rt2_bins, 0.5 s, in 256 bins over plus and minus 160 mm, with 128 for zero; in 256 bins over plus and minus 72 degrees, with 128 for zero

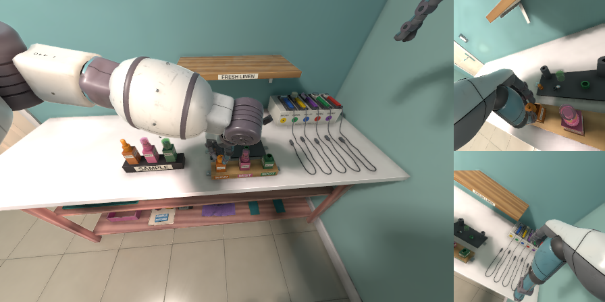R 556 -464 463, 0 0 -100, 100 0 0, 119, tips 21 -14 152, 30 130 154, 6 130 155. L 612 -21 100, 0 0 -100, -80 -60 0, 19, tips 21 -36 154, 34 -75 155, 9 -76 155. Base. Head -5 45. Camera 228 -8 517, 70 -7 -71, -10 -100 0

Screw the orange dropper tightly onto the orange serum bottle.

0 128 128 128 128 128 128 0 128 128 128 128 128 128 128 128 128 129 128 128 128 128 61 250 129 120 126 128 132 127 127 133 126 128 128 128 128 128
